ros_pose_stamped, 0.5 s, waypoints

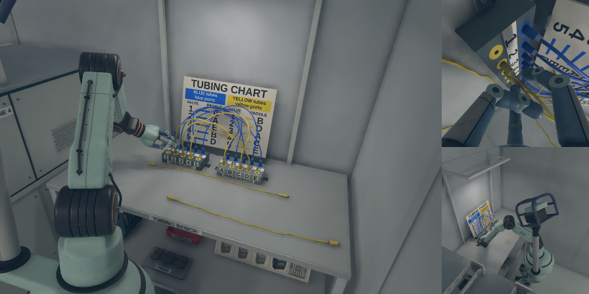R 554 61 86, 47 -67 -57, 35 -46 82, 29, tips 0 29 102, 17 10 146, -16 9 147. Base. Camera -447 -423 712, 84 23 -49, 28 -96 4
pose: {position: {x: 0.5545, y: 0.0605, z: 0.0864}, orientation: {x: 0.842, y: 0.276, z: 0.134, w: 0.443}}
gripper: {position: 0.0287}
thumb: {thumb_x: 0.0000, thumb_y: 0.0286, thumb_z: 0.1020}
index: {index_x: 0.0171, index_y: 0.0099, index_z: 0.1463}
middle: {middle_x: -0.0164, middle_y: 0.0091, middle_z: 0.1467}
base: {forward: 0.0000, left: 0.0000, turn_left: 0.000}

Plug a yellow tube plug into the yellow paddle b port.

pose: {position: {x: 0.5062, y: 0.1091, z: 0.1103}, orientation: {x: 0.839, y: 0.287, z: 0.129, w: 0.444}}
gripper: {position: 0.0281}
thumb: {thumb_x: 0.0000, thumb_y: 0.0285, thumb_z: 0.1021}
middle: {middle_x: -0.0162, middle_y: 0.0091, middle_z: 0.1467}
base: {forward: -0.0001, left: 0.0001, turn_left: 0.000}
